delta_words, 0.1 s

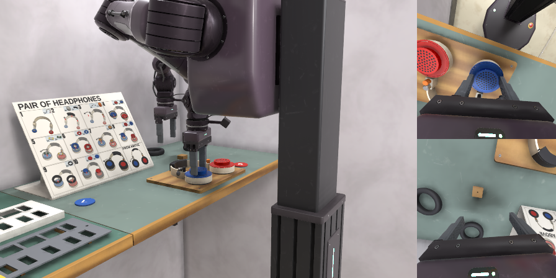R -164 286 1490, 0 100 0, -33 0 -95, 104. L -35 322 1164, 0 100 0, -35 0 -94, 59. Base. Camera 375, 0 20 98, 100 1 0

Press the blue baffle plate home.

R right 0 L down 2 open 10 B500500500
